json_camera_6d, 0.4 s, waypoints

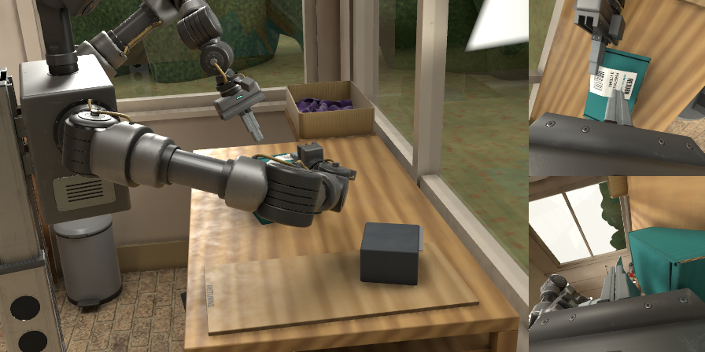R 77 -45 1616, -33 -29 90, 8 94 34, 0. L -17 -97 1592, 45 85 27, -85 50 -18, 0. Base. Camera 697, -6 -93 -37
{"right": {"position": [0.077, -0.045, 1.616], "rotation": [0.940, -0.183, 0.288, 0.079, 0.938, 0.337], "gripper": 0.000}, "left": {"position": [-0.017, -0.097, 1.592], "rotation": [0.285, 0.151, -0.947, -0.848, 0.500, -0.175], "gripper": 0.000}, "base": [0.000, 0.000, 0.000]}

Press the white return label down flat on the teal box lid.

{"right": {"position": [0.078, -0.039, 1.617], "rotation": [0.941, -0.183, 0.286, 0.080, 0.938, 0.336], "gripper": 0.000}, "left": {"position": [-0.017, -0.086, 1.596], "rotation": [0.285, 0.152, -0.947, -0.848, 0.501, -0.175], "gripper": 0.000}, "base": [0.000, 0.000, 0.000]}
